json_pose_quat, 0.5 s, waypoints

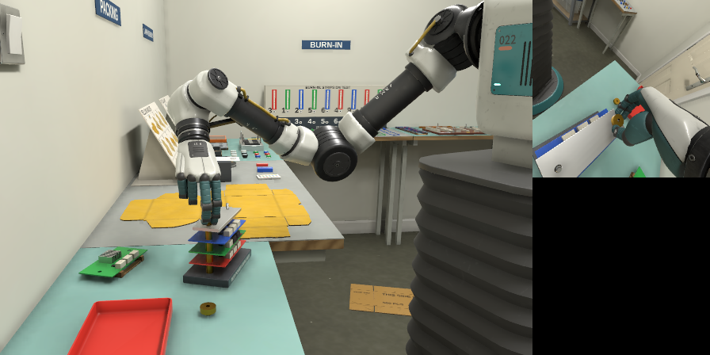R 500 -282 932, 1 0 -100, 17 99 0, 19, tips 15 31 124, 23 65 125, 6 64 125, -10 42 56, -22 41 51. Base. Camera 757 500 1190, -42 -88 -22, -90 43 0
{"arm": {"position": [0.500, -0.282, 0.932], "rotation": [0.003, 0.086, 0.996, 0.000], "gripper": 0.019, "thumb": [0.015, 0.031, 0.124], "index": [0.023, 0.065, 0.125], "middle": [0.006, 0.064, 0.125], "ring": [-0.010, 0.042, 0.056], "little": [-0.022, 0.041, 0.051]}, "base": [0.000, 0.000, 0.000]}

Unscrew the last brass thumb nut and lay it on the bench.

{"arm": {"position": [0.500, -0.283, 0.932], "rotation": [-0.002, 0.065, 0.998, -0.002], "gripper": 0.004, "thumb": [0.015, 0.035, 0.123], "index": [0.023, 0.062, 0.124], "middle": [0.006, 0.061, 0.124], "little": [-0.021, 0.041, 0.051]}}
